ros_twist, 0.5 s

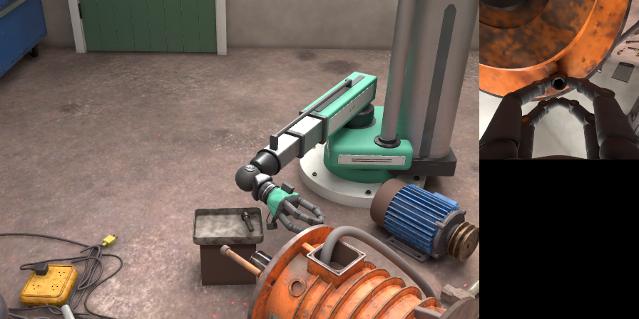R 234 762 310, -72 68 -13, -62 -72 -31, 18, tips 19 -17 147, 18 17 147, -18 4 144, -18 -7 144. Camera 349 1907 1184, 6 -86 -51, -100 -6 -1

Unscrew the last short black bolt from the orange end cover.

twist: {linear: {x: -0.011, y: -0.015, z: -0.013}, angular: {x: 0.84, y: -0.84, z: 0.18}}
gripper: {position: 0.002}
thumb: {thumb_x: 0.000, thumb_y: 0.011, thumb_z: -0.006}
index: {index_x: 0.000, index_y: -0.015, index_z: -0.011}
middle: {middle_x: 0.000, middle_y: -0.012, middle_z: -0.009}
ring: {ring_x: 0.000, ring_y: 0.012, ring_z: -0.009}
